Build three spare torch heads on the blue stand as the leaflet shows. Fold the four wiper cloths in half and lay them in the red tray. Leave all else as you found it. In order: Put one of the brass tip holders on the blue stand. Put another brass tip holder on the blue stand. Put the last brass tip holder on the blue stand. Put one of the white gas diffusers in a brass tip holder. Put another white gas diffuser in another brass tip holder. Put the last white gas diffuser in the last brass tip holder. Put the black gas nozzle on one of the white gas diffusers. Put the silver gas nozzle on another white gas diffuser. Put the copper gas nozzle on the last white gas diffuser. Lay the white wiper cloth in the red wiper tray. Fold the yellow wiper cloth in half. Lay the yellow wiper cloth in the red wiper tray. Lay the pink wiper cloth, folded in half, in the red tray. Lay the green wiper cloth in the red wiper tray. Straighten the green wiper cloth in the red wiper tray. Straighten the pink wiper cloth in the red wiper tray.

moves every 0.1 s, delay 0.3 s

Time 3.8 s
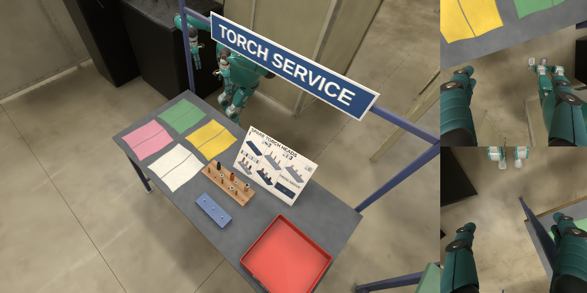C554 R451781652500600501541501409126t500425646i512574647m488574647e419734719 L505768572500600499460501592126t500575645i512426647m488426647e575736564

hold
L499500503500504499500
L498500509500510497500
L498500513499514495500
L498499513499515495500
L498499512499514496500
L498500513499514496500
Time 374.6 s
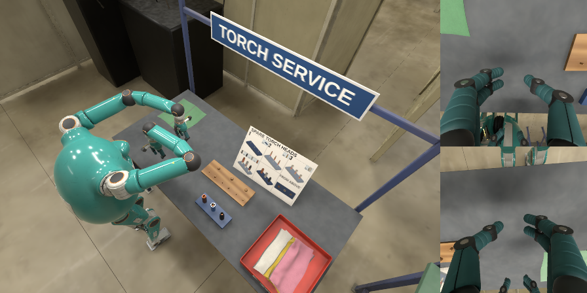C554 R407793448500600500430500571034t500474646i512525647m488525646e463731398 L439791480500600500570500429034t500526646i512475647m488475646e369734505

B501511499
B501510500
B500509500
B500507500
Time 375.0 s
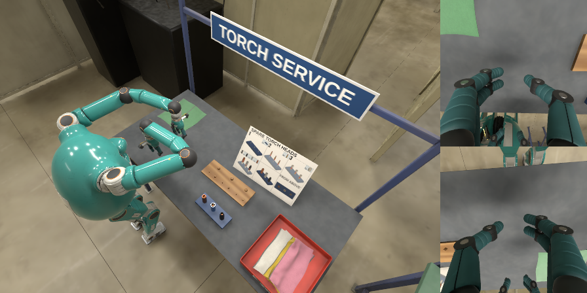C554 R402793453500600500430500571034t500474646i512525647m488525646e458731403 L434791485500600500570500429034t500526646i512475647m488475646e364734510

B500505500
B500503500
B500502500
hold
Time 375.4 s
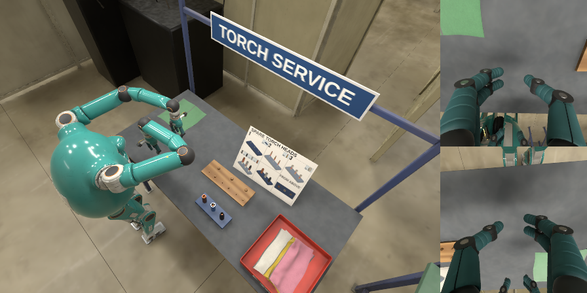C554 R400793456500600500430500571034t500474646i512525647m488525646e456731405 L432791488500600500570500429034t500526646i512475647m488475646e362734512

hold
hold
hold
R503501504 L489502513
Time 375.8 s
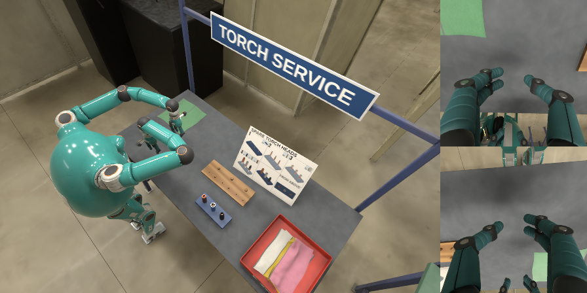C554 R399793456500600500430500571034t500474646i512525647m488525646e455731406 L432791488500600500570500429034t500526646i512475647m488475646e361734513

R507502510 L477503526
R509504516 L470505535
R511505520 L469507539
R514507524 L469509541
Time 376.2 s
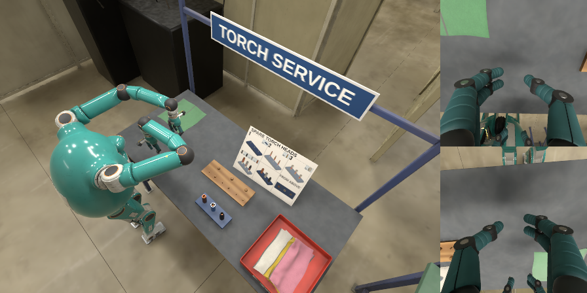C554 R400793457500600500430500571034t500474646i512525647m488525646e455731406 L428791492500600500570500429034t500526646i512475647m488475646e360734515

R515509528 L470509541
R516510532 L471511543
R517511536 L472512544
R517513539 L474514544
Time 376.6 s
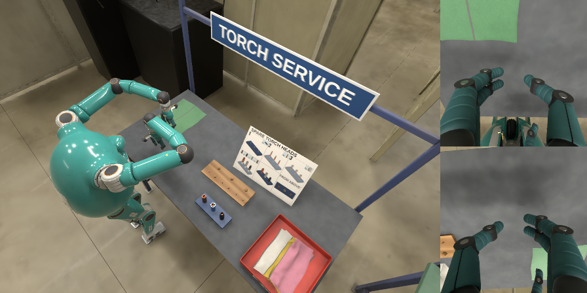C554 R407796468500600500430500571034t500474646i512525647m488525646e454735410 L413795511500600500570500429034t500526646i512475647m488475646e342736533

R517515540 L476515543
R516516541 L478516541
R515516542e485508527 L480516539501499500500
R513517541e483508527 L484517536
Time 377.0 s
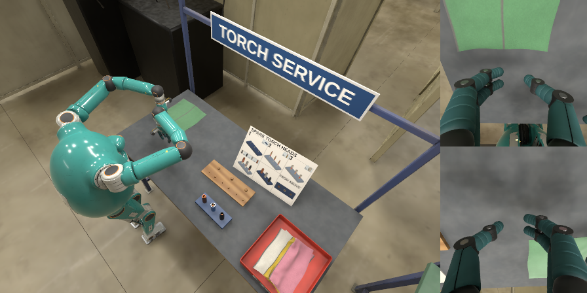C554 R414802485500600500430500571034t500474646i512525647m488525646e451740420 L402801531500600500570500429034t500526646i512475647m488475646e328739541

R512518540501500500500 L487518532
R510518538 L490518527
R508519536 L493518523
R506519532 L495518518
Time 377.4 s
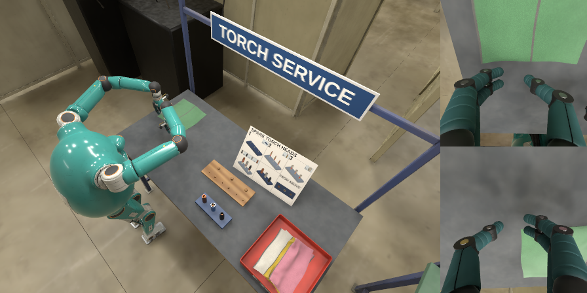C554 R420808501500600500430500571034t500474646i512525647m488525646e445743429 L395807545500600500571500429034t500526646i512475647m488475646e321742543

R505519528 L498518514
R504519522 L499517510
R502518517 L500516506
R501515511 L500514503
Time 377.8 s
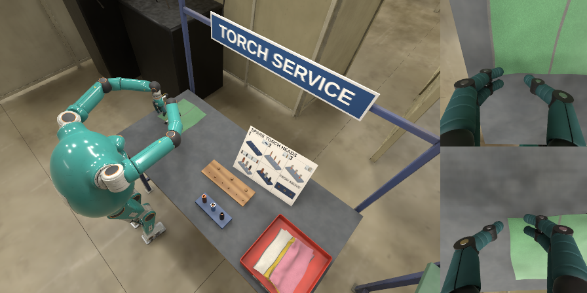C554 R423817516500600500430500571034t500474646i512525647m488525646e435749441 L392815555500600500571500429034t500526646i512475647m488475646e319746544

R500512506 L499513501
R500510503500499500500 L500510500
R500507501 L501507499
R500504500 L500504500
